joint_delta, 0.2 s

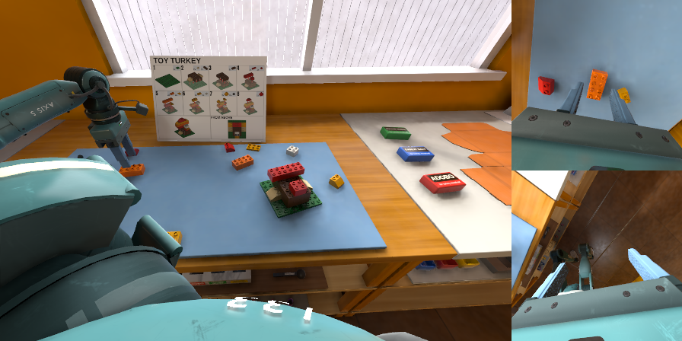R joints -9 130 33 103 -46 98 -149, 359 -319 300, 0 0 -100, 0 -100 0, 110. L joints 95 114 -88 97 -91 97 -57, 222 624 67, 0 0 -100, -64 -77 0, 48. Torso joints 256. Base. Head 38 41. Camera 96 52 412, 59 46 -66, 61 -79 0

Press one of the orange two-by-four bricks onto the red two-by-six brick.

L496500491501497487501500 B500500500 E500500
